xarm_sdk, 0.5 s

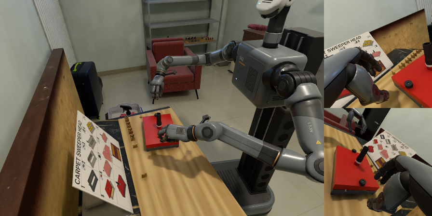R 535 -253 151, 10 33 -94, 50 80 34, 45, tips 17 16 123, 26 78 125, 6 77 124, -13 40 66. L 533 144 159, 29 -41 -87, -89 22 -40, 46, tips 17 -16 123, 26 -78 125, 6 -78 125, -13 -40 67. Base. Camera 633 766 748, -10 -82 -56, -99 13 -3
right.set_servo_cartesian([535.4, -252.8, 150.8, 160.1, -4.8, 149.7])
right.set_gripper_position(400)
right.move_thumb(16.8, 15.7, 123.5)
right.move_index(26.3, 77.6, 124.7)
right.move_middle(5.6, 77.1, 124.1)
right.move_ring(-13.1, 40.2, 66.4)
left.set_servo_cartesian([533.5, 144.3, 159.5, -155.0, -17.3, -112.1])
left.set_gripper_position(403)
left.move_thumb(17.2, -15.7, 123.5)
left.move_index(26.3, -77.7, 124.9)
left.move_middle(5.6, -77.8, 124.8)
left.move_ring(-13.1, -40.3, 66.8)
base.move(0.0, 0.0, 0.0)

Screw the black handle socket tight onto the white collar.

right.set_servo_cartesian([535.5, -252.9, 150.3, 160.2, -4.9, 149.8])
right.set_gripper_position(402)
right.move_thumb(16.9, 15.0, 123.5)
right.move_index(26.5, 77.7, 124.7)
right.move_middle(5.6, 77.2, 124.1)
right.move_ring(-13.3, 40.4, 65.7)
left.set_servo_cartesian([534.5, 149.3, 150.4, -154.8, -17.8, -110.2])
left.set_gripper_position(404)
left.move_thumb(17.2, -15.5, 123.5)
left.move_index(26.8, -77.7, 124.9)
left.move_ring(-13.2, -40.2, 66.9)
base.move(-0.1, 0.0, 0.0)
